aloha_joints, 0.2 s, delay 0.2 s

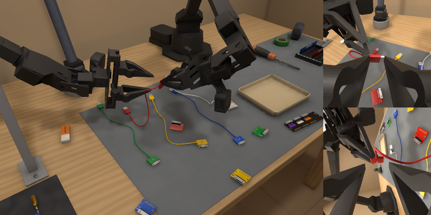R joints 70 22 114 -162 36 78, 291 53 132, 50 84 -19, -11 -15 -98, 39. L joints 37 41 64 48 107 50, 326 90 133, -78 -30 -54, -28 95 -13, 23. Camera 740 -326 498, -58 55 -61, 69 72 -1
[0.642, 0.708, 1.111, 0.841, 1.875, 0.877, 0.34, 1.218, 0.375, 1.995, -2.831, 0.630, 1.367, 0.59]

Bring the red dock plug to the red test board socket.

[0.642, 0.707, 1.111, 0.841, 1.875, 0.877, 0.19, 1.199, 0.415, 1.916, -2.874, 0.561, 1.388, 0.59]
